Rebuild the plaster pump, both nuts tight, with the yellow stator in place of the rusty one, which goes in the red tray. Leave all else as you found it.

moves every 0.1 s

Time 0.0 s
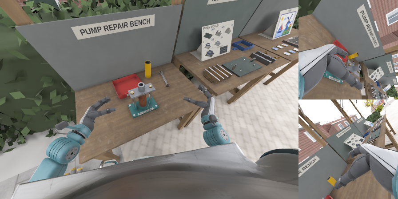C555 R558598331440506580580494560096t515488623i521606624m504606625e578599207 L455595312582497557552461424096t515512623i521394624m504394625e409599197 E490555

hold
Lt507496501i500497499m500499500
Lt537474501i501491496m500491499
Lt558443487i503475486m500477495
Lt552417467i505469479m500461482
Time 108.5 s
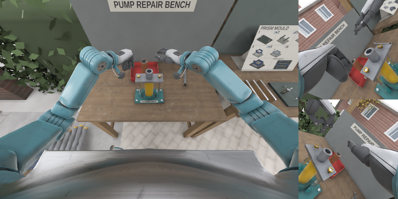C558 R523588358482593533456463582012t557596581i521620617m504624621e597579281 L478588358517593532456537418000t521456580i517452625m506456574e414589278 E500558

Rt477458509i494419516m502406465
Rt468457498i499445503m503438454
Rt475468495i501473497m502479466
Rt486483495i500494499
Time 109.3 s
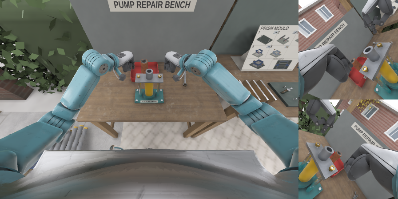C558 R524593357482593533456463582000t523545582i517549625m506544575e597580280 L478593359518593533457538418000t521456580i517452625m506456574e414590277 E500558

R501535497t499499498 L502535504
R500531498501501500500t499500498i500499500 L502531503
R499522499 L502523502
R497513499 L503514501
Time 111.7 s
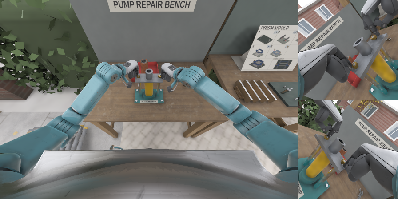C558 R519605355483593534457462582000t521544580i518543623m506544575e594587275 L482606362518593533457538418000t521456580i517454624m506456574e418594274 E500558

R480500499i500498499e485504506 L511499496i499495502
R485500506i500499500e486502507 L510500492i499498501
R490500509i500501501 L510500488i499498500
R495499511i499503501 L507500486i500502499
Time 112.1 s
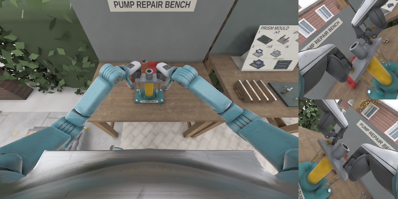C558 R513606357482593533457462582000t521544580i518542623m506544575e589588277 L487605359518592534457538418000t521456580i516447626m506456574e421595273 E500558

R500499510i499506502 L501501485i500504499
R506499509i499506502 L496501487i500506498
R511499507i499507502 L492500492
R516500505 L489500498i500504499
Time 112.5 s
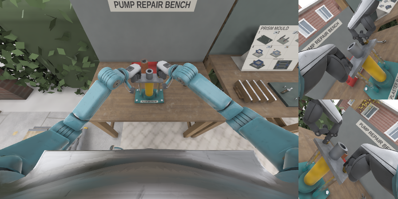C558 R515605360482592534457462582000t521544580i517549625m506544575e589587279 L486606354519592533457538418000t521456580i517453624m506456574e420597270 E500558

R519500500i499503501 L488500504
R517501494i499501500 L487500508
R511501491i500498499 L490500512
R505501490i500496499 L494500514
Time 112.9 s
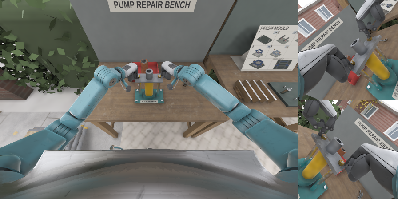C558 R521605359483592534457462582000t521544580i517550625m506544575e594586277 L481606357518593533456538418000t521456580i519461621m506456574e417595271 E500558

R499501490i501496499 L498500515
R494501491 L503500514i498492503
R489501494i500498499 L509499508i498491503
R483501495 L511499502i498491503
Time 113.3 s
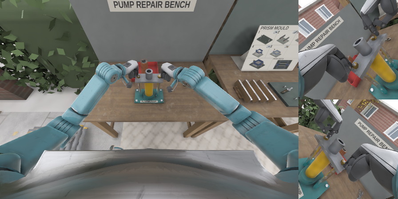C558 R519605355483592534458462582000t521544580i518543623m506544575e594587275 L482606362518593533457538418000t521456580i517452624m506456574e418594273 E500558

R480501499 L511500496
R485501505i499503501 L510500493i498494501
R490500509i499505502 L509500489
R495500511i499506502 L505500487i499499500
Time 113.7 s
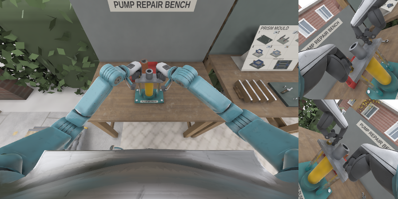C558 R513606357482593533457462582000t521544580i518542622m506544575e589588277 L487606358518593533457538418000t521456580i516444626m506456574e421595273 E500558

R501500511 L500501487i500503499
R506500509i499505502 L496501489i501507498
R512500507i499506502 L493501493i501509498
R516500504 L489500498i501510497
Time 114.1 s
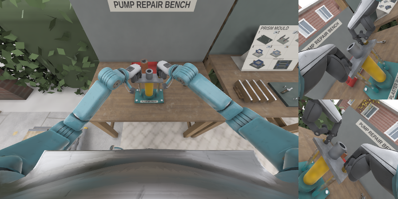C558 R516606360482592534457462582000t521544580i517551625m506544575e589587279 L486606354519592533456538418000t521456580i516447626m506456574e420597270 E500558

R516500499 L486500504i501510497
R514500495i500497499 L485500510i501508497
R510501492i501494498 L489501513i501506498
R506501490i501492498 L494500514i501505498
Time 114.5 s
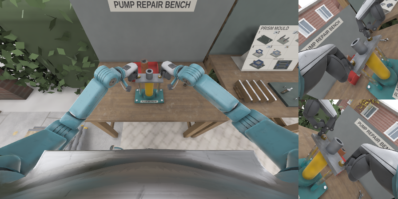C558 R521605358483592534457462582000t521544580i516554626m506544575e594586276 L481606357518593533457538418000t521456580i519461621m506456574e417595270 E500558

R500501489i501491497 L499499514
R494501490i502490497 L503499512i501503498
R488501493i502491497 L508500508i500499500
R484501497i501494498 L511500503i499497501
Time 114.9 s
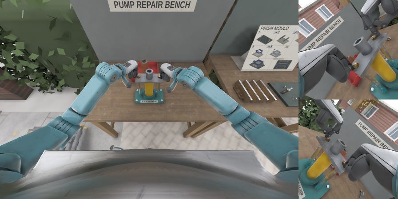C558 R518606355483592534457462582000t521544580i519542622m506544575e594588275 L482606362517593533457538418000t521457581i520466618m506456574e419594274 E500558

R485500502 L514500497i499495503
R488500505i499500500 L517500491
R493500508 L518500486500501499500i499494503
R498500509i499503501 L520500482i499496502
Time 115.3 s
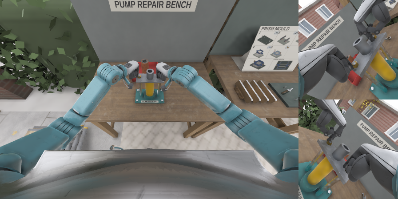C558 R514606357483593534457462582000t521544580i518543623m506544575e590588277 L483606360516593534457538418000t521456580i519460621m506456574e421595272 E500558

R504499508i499503501 L519500480i499496502
R509499506i499504501 L518500479
R514499504i499504501 L515500482
R517499501 L513500486i501505498
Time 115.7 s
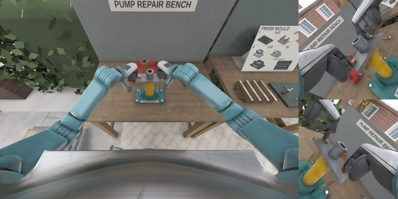C558 R516606360483593533457462582000t521544580i517549625m506544575e590587278 L481606356516593535458538417000t521456580i517450625m506456574e419596269 E500558

R518499497 L510499492i501505498
R517500494500500500500 L505499500i500502499
R511501491i501496499e513497494 L494500511i499497501
R503501490i501496499 L492501515i499495502
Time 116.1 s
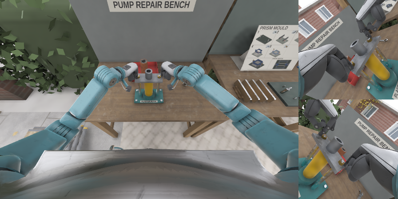C558 R521606358483592534457462582000t521544580i517549625m506544575e594586276 L481606358518593533457538418000t521456580i519461620m506456574e417596271 E500558

R499501491 L497501515i498491504
R495501493i500496499 L504500513i498489505
R489501494i501496499 L509500508i498489504
R484500496 L511500502i498492502
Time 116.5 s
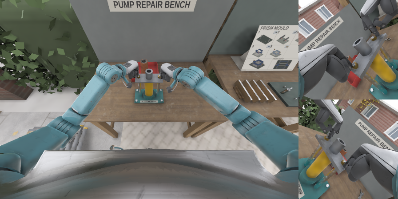C558 R519606355483593534457462582000t521544580i518543623m506544575e594587275 L483606362518593533456538418000t521456580i517451625m506456574e418594273 E500558

R482500500i499503501 L511500497i499496500
R485500506 L510500492i499497500
R489500509i499505502 L508501488i499497500
R494500512 L506501486
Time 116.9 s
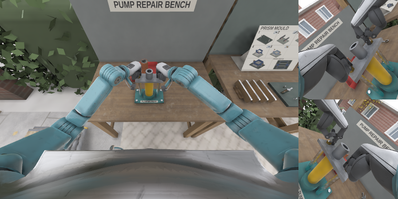C558 R513606357483593533457462582000t521544580i518545624m506544575e589588277 L487606359518592534457538418000t521456580i516447626m506456574e421595273 E500558

R501500511i499504501 L501501486
R505499508i499505502 L497501487i500502499
R506499505i499505502 L496501492i500503499
R503500502i499505501 Li500502499
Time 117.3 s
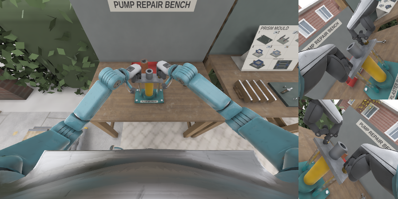C558 R515606360483593534457462582000t521544580i517550625m506544575e588587279 L486606355518592533456538418000t521456580i517453624m506456574e420597270 E500558

Ri499502501
L499500500
Ri500498500 Li500498500
Ri501496499
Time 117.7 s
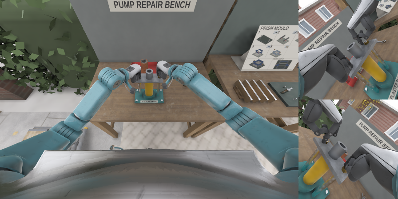C558 R515606360483593534457462582000t521544580i517551626m506544575e588587279 L486606354518593533457538418000t521456580i518454624m506456574e420597270 E500558

hold
R502500500 L499500500
R507500501 L495500499i500498501
R512500500i500498499 L492500500
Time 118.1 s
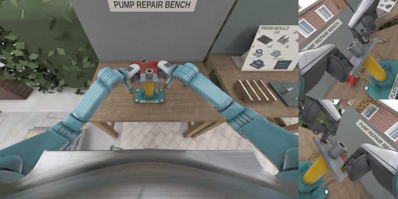C558 R516606360482592534457462582000t521544580i517551626m506544575e589587279 L485606354518593533457538418000t521456580i518454624m506456574e419597269 E500558

R516501498i500497499 L490500504
R515502494i500495498 L491500509i499497501
R510502491 L492500513
R503502489i501496499 L495501515
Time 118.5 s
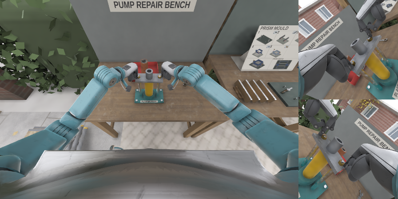C558 R521606358483592534457462582000t521544580i518546624m506544575e594586277 L481606358518593533456538418000t521457580i519461621m506456574e417596271 E500558

R497501490i500499500 L499501516i498491503
R493501493 L504501514i497487505
R487501494i500499500 L510500507i498492503
R481501495 L512500501i498493502
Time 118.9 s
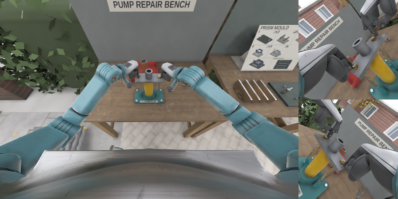C558 R520606356484593535458462582000t521544580i517546624m506544575e593587275 L483606362518593533456538418000t521456580i517450625m506456574e418594273 E500558

R477501498 L510500496i500499500
R473498499 L507497494i500502499
R472489496i499504502 L505489497
R475479494i498508503 L499480501i500502500
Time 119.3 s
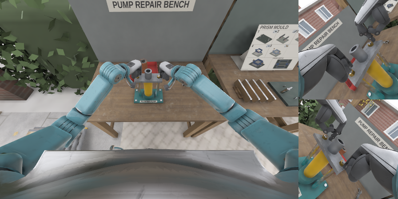C558 R516604357484593533458463583000t521544580i519540622m506544575e589587277 L486603360518593533456538418000t521456580i517451625m506456574e420595274 E500558

R484468495t500501500 L487473499
R514470503i499505502 L478471495
R530472505i500501500e524481505 L478472493
R531477505e523482502 L478477494e477489502
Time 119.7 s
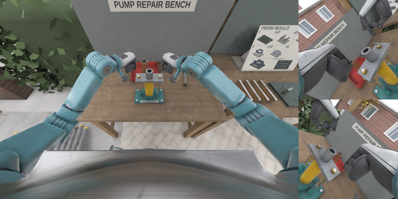C558 R522591357483593534457462582000t521544580i517548625m506544575e594582280 L479591358518592534456538418000t521456580i517452625m506456574e416591276 E500558

R516487503 L484487496e485492501
R504495501i500499500
Ri500498500
Ri500499500
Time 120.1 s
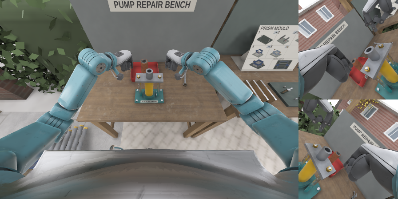C558 R525589358483593534457462582000t521544580i517547624m506544575e598580280 L476589358518592533457538418000t521456580i517452625m506456574e413589277 E500558

hold
R499501500i500501500
R499512499
R498528498
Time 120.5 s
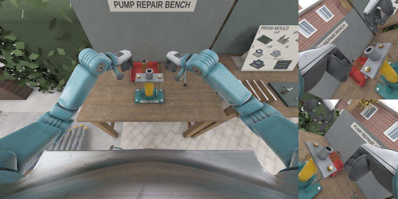C558 R525592357483593533457462582000t521544580i518546624m506544575e598580279 L476589358518593533457538418000t521456580i517452625m506456574e413589277 E500558

R497535497
R497533497i500502501
R497525498
R497516499
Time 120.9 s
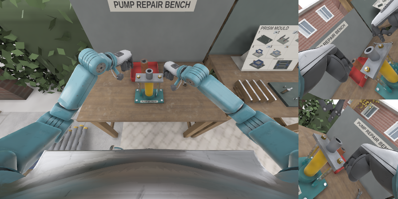C558 R523605357483593534457462582000t521544580i518547624m506544575e596586275 L476589358518593533457538418000t521456580i517452625m506456574e413589277 E500558

R493508498
R489503496
R486501496
R484499497
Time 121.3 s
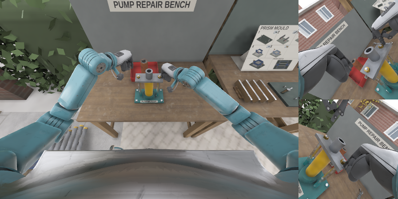C558 R520606356484593534458462582000t521544580i518546624m506544575e593588274 L476589358518593533456538418000t521456580i517452625m506456574e413589277 E500558

R479500498
R475500500i499503501
R473500501i499505502
R473501503i499506502
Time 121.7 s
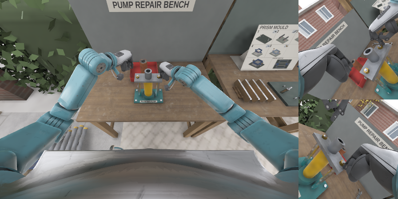C558 R518606359486593534458463583000t521543580i519537620m506544575e589588277 L476589358518593533456538418000t521456580i517452625m506456574e411589277 E500558

R476501504i498513505
R480501505i497518507
R486501503i497518508 L495501501
R491501502i495525510
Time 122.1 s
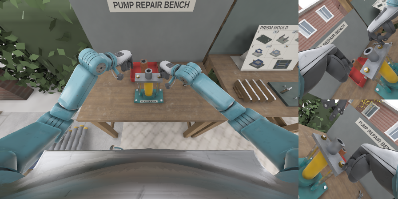C558 R519606360484593533457463582000t521542581i520533618m506544575e589587279 L476589358518593534456538418000t521456580i517452625m506456574e412589277 E500558

R496501501i495526510
R500502499i495527509
R502502497i495527508
R500501493
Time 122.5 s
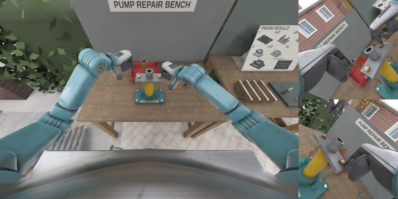C558 R521606358483593533457463582000t521544580i517550625m506544575e593587276 L476589358518593533456538418000t521456580i517452625m506456574e413589277 E500558

R497500491i497517503
R493499491
R487499493i498512502
R481498495i498510501
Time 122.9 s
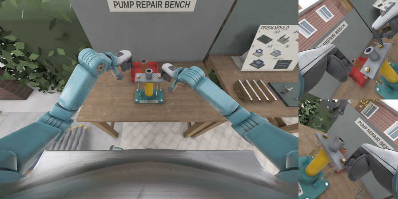C558 R521606356484593534458463583000t521544580i516557627m506544575e593588274 L476589358518593533456538418000t521456580i517452625m506456574e412589277 E500558

R476498497i499508501
R472498499i499507501
R470491498i499507501e487498511
R469482494i499506501
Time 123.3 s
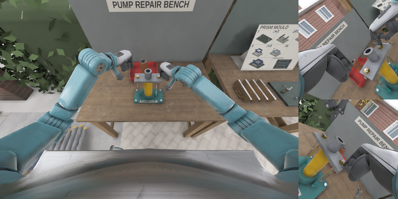C558 R519606358487593534459464584000t521544580i517549625m506544575e589588276 L476589358517593533456538418000t521456580i517452625m506456574e411589276 E500558

R476471493i499506501
R496468496i499503501
R525470504i501497499
R534474506i501495499
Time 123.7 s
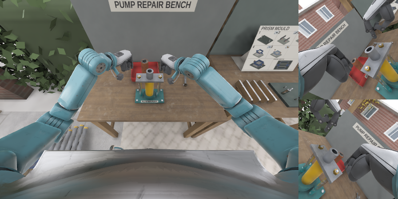C558 R520593357483593534457462582000t521544580i517552626m506544575e592584280 L476589358518593533456538418000t521456580i517452625m506456574e412589276 E500558

R523482504
R508491501
hold
hold
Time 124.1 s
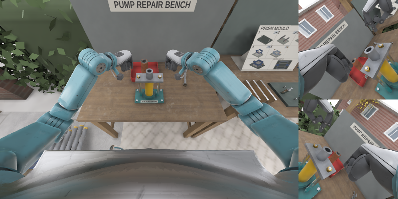C558 R525589358483593534457462582000t521544580i517548625m506544575e597581280 L476589358518593533457538418000t521456580i517452625m506456574e413589277 E500558

hold
hold
R498517499
R498532498
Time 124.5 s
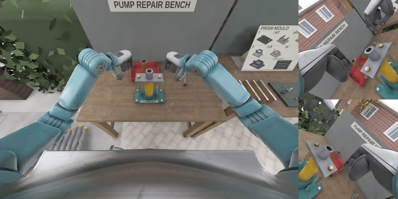C558 R524594357483593533457462582000t521544580i517548625m506544575e597582279 L476589358518593533457538418000t521456580i517452625m506456574e413589277 E500558

R498536497
R497531497
R497523499
R496514500
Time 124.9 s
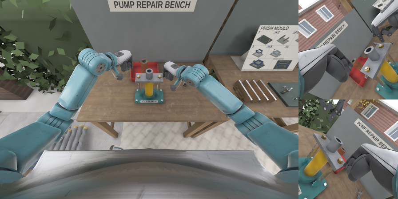C558 R523605357483593534457462582000t521544580i517548625m506544575e596587274 L476589358518593533457538418000t521456580i517452625m506456574e413589277 E500558

R492506498
R488502495
R485500495
R483500497
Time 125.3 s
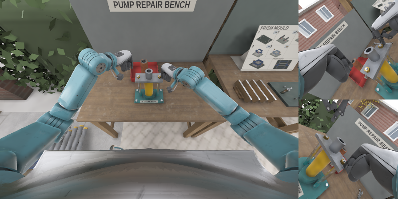C558 R520606356484593534458462582000t521544580i518546624m506544575e592589274 L476589358518593533456538418000t521456580i517452625m506456574e412589277 E500558

R478500499
R475500500
R474500502i499506502
R474501504i498509504
